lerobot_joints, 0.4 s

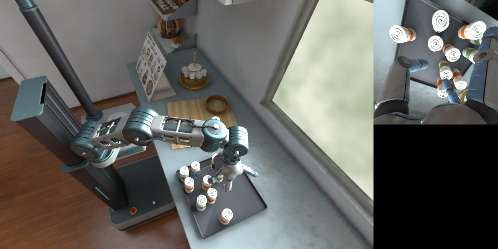R joints 120 -89 52 48 -2 80 -99, 418 -410 960, 0 1 -100, 35 94 1, 54, tips 0 -37 158, 124 0 138, 0 36 158, -124 0 138. Torso joints 590. Base. Camera 178 -647 1683, 21 59 -78, 93 -36 -2
{"j1.pos": 120.5, "j2.pos": -89.0, "j3.pos": 51.9, "j4.pos": 47.9, "j5.pos": -1.6, "j6.pos": 80.3, "j7.pos": -99.5, "grip.pos": 34, "thumb_x.pos": 0.0, "thumb_y.pos": -36.8, "thumb_z.pos": 157.7, "index_x.pos": 123.8, "index_y.pos": 0.0, "index_z.pos": 138.3, "middle_x.pos": 0.0, "middle_y.pos": 36.2, "middle_z.pos": 158.0, "ring_x.pos": -123.9, "ring_y.pos": 0.0, "ring_z.pos": 138.2, "t1.pos": 589.9, "forward.pos": 0.0, "left.pos": 0.0, "turn_left.pos": 0.0}

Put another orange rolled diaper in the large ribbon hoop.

{"j1.pos": 113.3, "j2.pos": -71.4, "j3.pos": 56.4, "j4.pos": 40.2, "j5.pos": -0.2, "j6.pos": 83.4, "j7.pos": -111.2, "grip.pos": 34, "thumb_x.pos": 0.0, "thumb_y.pos": -36.9, "thumb_z.pos": 157.6, "index_x.pos": 123.9, "index_y.pos": 0.0, "index_z.pos": 138.0, "middle_x.pos": 0.0, "middle_y.pos": 36.3, "middle_z.pos": 158.0, "ring_x.pos": -124.0, "ring_y.pos": 0.0, "ring_z.pos": 138.1, "t1.pos": 589.0, "forward.pos": 0.0, "left.pos": 0.0, "turn_left.pos": 0.0}
